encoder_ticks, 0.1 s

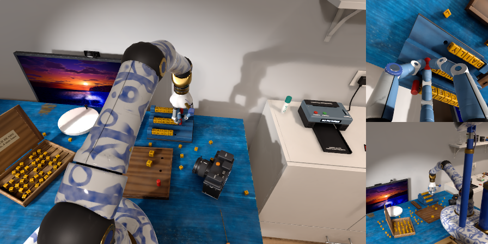R joints 10 60 -3 65 3 55 -103, 645 -125 80, 1 -1 -100, 1 100 -1, 7, tips 0 -11 145, 10 6 145, -10 6 146. Torso joints 589. Base. Camera -77 -167 731, 73 3 -68, 7 -100 3
2165,2733,2011,2784,2083,2669,874,7,0,-11,145,10,6,145,-10,6,146,589,0,0,2048

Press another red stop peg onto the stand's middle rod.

2165,2735,2011,2782,2082,2671,875,0,0,1,139,-5,-3,136,6,-3,136,589,0,0,2048
